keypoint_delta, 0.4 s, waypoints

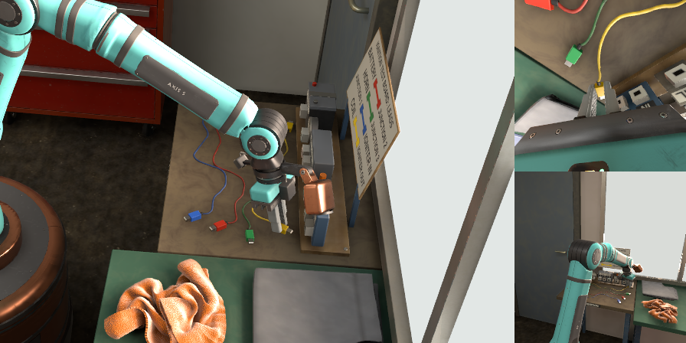R 171 1263 1335, 25 96 -14, 48 0 88, 15. Camera 1312, 6 64 76, 100 -10 0

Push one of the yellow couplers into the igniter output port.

R509495487524499537493499516
